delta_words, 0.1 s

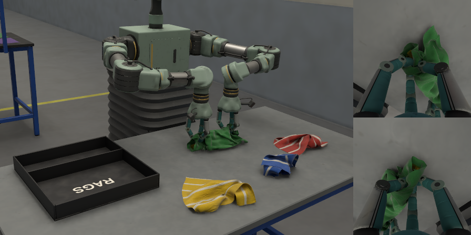R 107 615 1473, 0 100 -1, -59 0 81, 0, tips 0 -12 145, 8 2 143, -2 2 144. L 230 615 1564, 0 100 0, 59 0 -81, 3, tips 0 12 144, 11 2 143, 1 -5 142. Base. Camera 655, 1 34 94, 100 -4 0

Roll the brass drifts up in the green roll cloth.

R right 0 open 19t500520488i478489483m525485478 L down 1 open 14t500480488i472508481m518515482 B500500500
